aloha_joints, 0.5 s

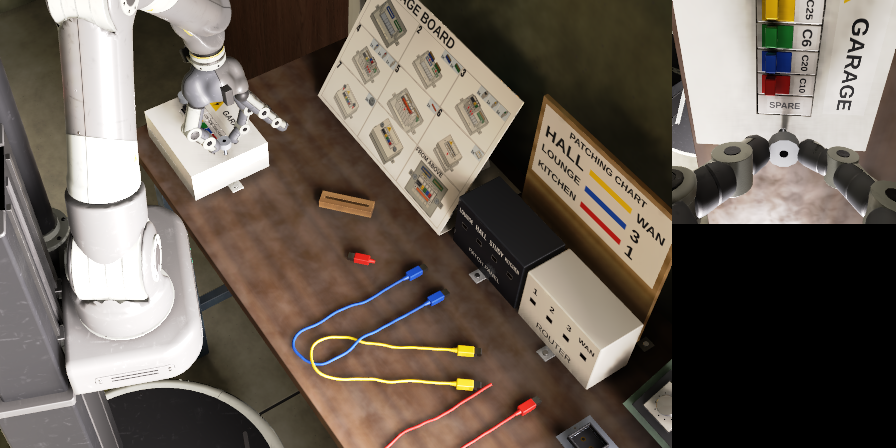R joints -78 20 -14 120 -15 53 31, 257 381 109, 5 -11 -99, 94 35 0, 19, tips 0 -22 175, 30 103 173, 0 20 177, -30 106 172. Torso joints 718. Camera 188 -936 1521, 13 60 -79, 98 -20 0
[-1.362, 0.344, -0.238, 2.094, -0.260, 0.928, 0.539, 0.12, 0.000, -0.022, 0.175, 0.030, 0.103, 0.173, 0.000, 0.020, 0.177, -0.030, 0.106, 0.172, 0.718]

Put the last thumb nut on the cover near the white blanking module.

[-1.356, 0.367, -0.233, 2.100, -0.245, 0.893, 0.547, 0.02, 0.000, -0.014, 0.172, 0.030, 0.109, 0.169, 0.000, 0.007, 0.173, -0.030, 0.108, 0.170, 0.718]
